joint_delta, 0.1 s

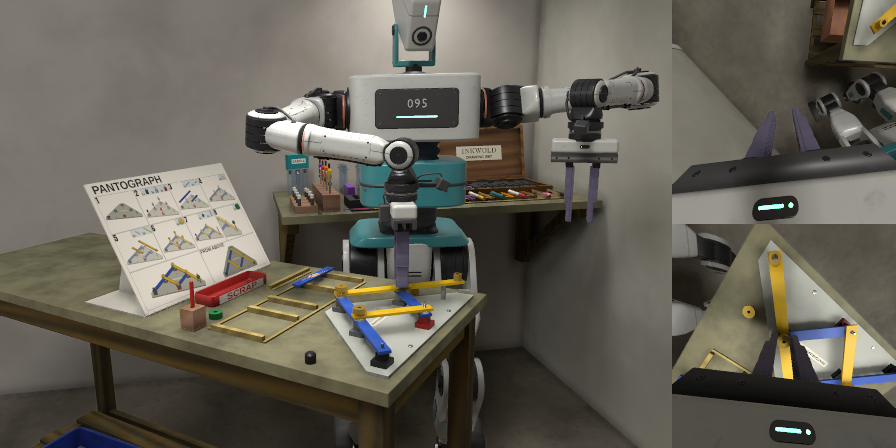R joints 84 23 -96 97 -97 82 -16, 443 -65 60, 1 0 -100, 100 1 1, 24. L joints 117 76 -114 125 -83 89 29, 351 328 168, 0 0 -100, -32 -95 0, 31. Torso joints 321. Base. Camera 1601 -176 435, -98 -2 -22, -1 100 -2

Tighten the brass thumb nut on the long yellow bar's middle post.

R494504507505494504656476
